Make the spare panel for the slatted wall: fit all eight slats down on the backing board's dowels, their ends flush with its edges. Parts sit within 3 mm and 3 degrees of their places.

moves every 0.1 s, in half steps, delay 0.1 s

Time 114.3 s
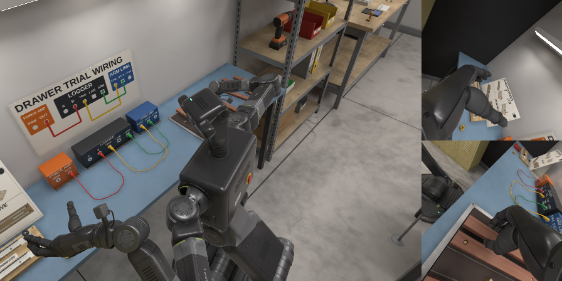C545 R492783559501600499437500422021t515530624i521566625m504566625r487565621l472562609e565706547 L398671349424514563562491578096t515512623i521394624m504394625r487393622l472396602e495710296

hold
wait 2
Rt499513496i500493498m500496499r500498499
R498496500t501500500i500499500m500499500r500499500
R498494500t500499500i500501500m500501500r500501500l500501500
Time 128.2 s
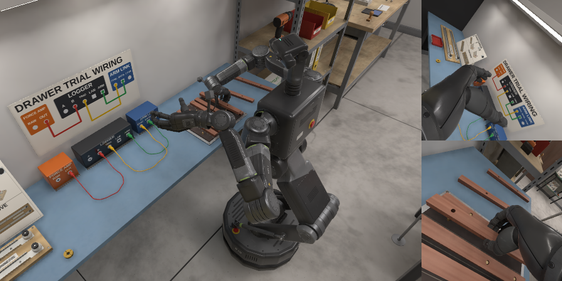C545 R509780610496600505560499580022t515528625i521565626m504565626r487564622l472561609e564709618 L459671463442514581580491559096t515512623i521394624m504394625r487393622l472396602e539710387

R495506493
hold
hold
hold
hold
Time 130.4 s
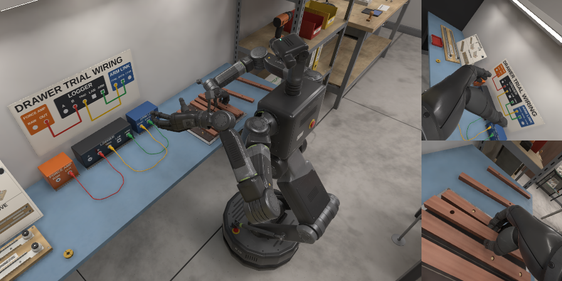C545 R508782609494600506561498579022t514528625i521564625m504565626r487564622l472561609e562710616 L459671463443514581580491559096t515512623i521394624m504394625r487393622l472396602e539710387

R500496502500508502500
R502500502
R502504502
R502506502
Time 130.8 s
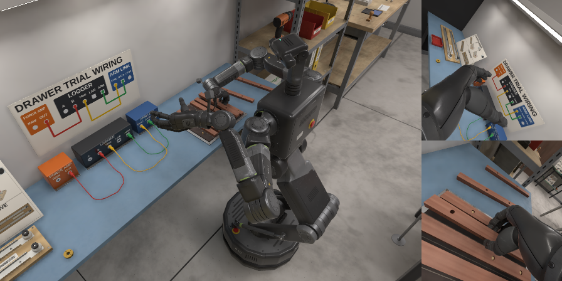C545 R508782609494600507564499577022t515528625i521564625m504565626r487564622l472561609e562710615 L459671463443514581580491559096t515512623i521394624m504394625r487393622l472396602e539710387

R500506502
R500504502
hold
hold
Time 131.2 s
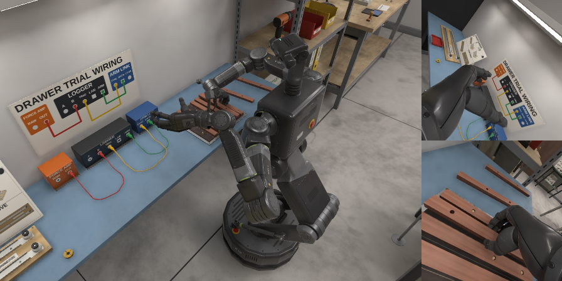C545 R508783609494600507564499577022t515528625i521564625m504565626r487564622l472561609e561711615 L459671463443514581580491559096t515512623i521394624m504394625r487393622l472396602e539710387

R502502502498500502500
hold
R502502502498498502500
R500502500
R500502500498496500500
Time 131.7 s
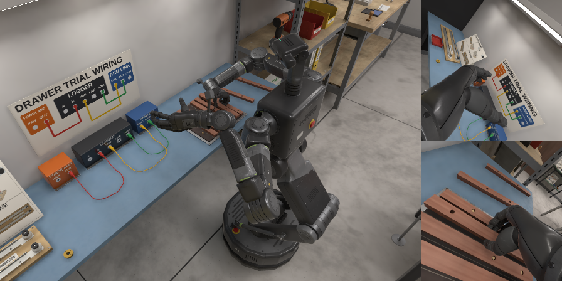C545 R508783609493600506564500577022t515528625i521564625m504564626r487564622l472561609e562711616 L459671463443514581580491559096t515512623i521394624m504394625r487393622l472396602e539710387

hold
R502502502500502500500
R503502505500506502500
R503502505500506502500
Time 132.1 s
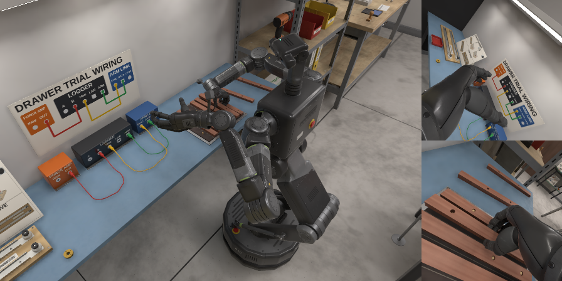C545 R508783609493600505563500577022t515528625i521564625m504564626r487564622l472561609e562711616 L459671463443514581580491559096t515512623i521394624m504394625r487393622l472396602e539710387

hold
R502506502498500500500t501523493i499490497m500497499r500495498
R500508502498498498500
hold
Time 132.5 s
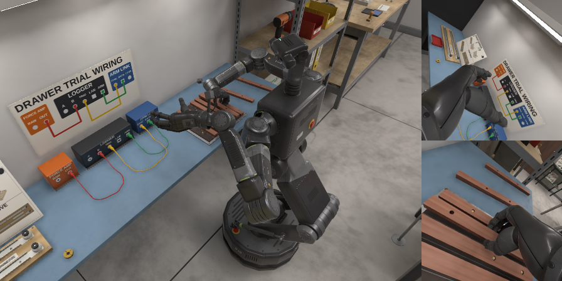C545 R508783609493600505565501576022t515527625i521564625m504564625r487564622l472561609e562711616 L459671463443514581580491559096t515512623i521394624m504394625r487393622l472396602e539710387

hold
hold
Rt500512497i500495499m500498500r500498499
R502506502t501500500i500499500m500500501r500499500
R502504502t500499500i500501500m500501500r500501500l500501500
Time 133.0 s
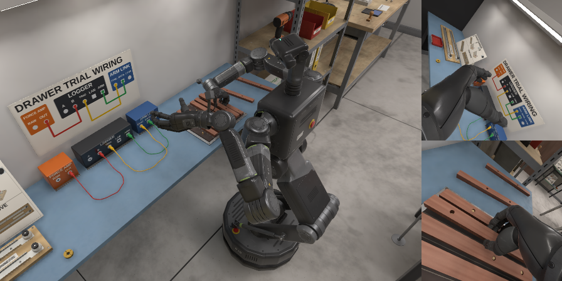C545 R508783609494600505564500577022t515527625i521565625m504564625r487564621l472561609e562711616 L459671463443514581580491559096t515512623i521394624m504394625r487393622l472396602e539710387

R502502502t500499500i500502500m500502500r500502500l500502500
R500500502t500498500i500503500m500504500r500503500l500503500
R500498502t500497500i500503500m500505501r500503500l500504500
R500494502t500494500i500506500m500508501r500505500l500509500
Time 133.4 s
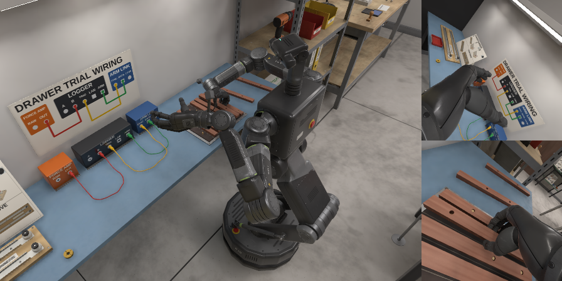C545 R508783609494600505564500576025t515526625i521566625m504565625r487566622l472564609e562711616 L459671463443514581580491559096t515512623i521394624m504394625r487393622l472396602e539710387

R500492502i500506500m500508501l500509500
Rt500495500m499508501r501503500
Ri500502500
Rt500501500i500499500
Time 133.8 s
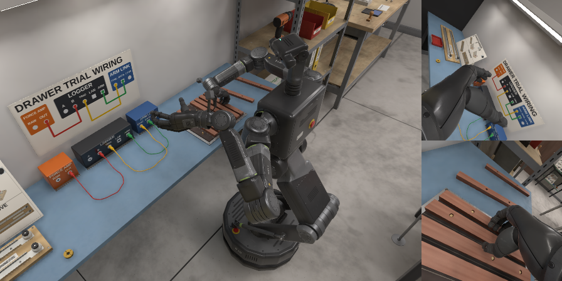C545 R508782609494600505564500576037t515521625i521572625m504572625r487571622l472573609e562711616 L459671463443514581580491559096t515512623i521394624m504394625r487393622l472396602e539710387

R502500502m500503500
R503496505t500499500i500501500m500505500r500503500l500503500
R514482514500498500500i500502500m500506500
R526468528m500502500e527470523
R546472552500496500500m500498500r500501500
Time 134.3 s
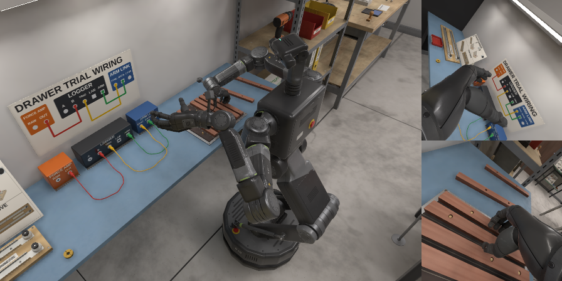C545 R509780610494600505564500577040t515520625i521573625m504577625r488573622l472575609e563710617 L459671463443514581580491559096t515512623i521394624m504394625r487393622l472396602e539710387

R562486569500494500500m500496500
R572496579
R572500579498496500500e582486542
R570500578498496500500e583484536
